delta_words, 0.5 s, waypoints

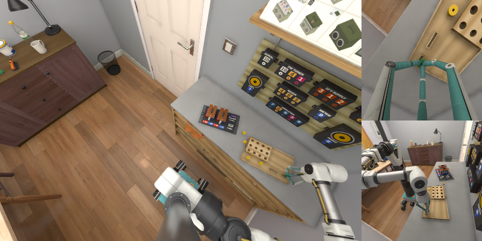R 685 988 48, 0 100 0, 50 0 87, 3, tips 0 -9 198, 4 6 198, -4 6 198. Base. Camera 1045, -1 91 40, 100 1 0

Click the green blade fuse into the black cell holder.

R left 42 up 68 away 48 tipaway 1 open 44t500530486i468478480m534476479 B500501500
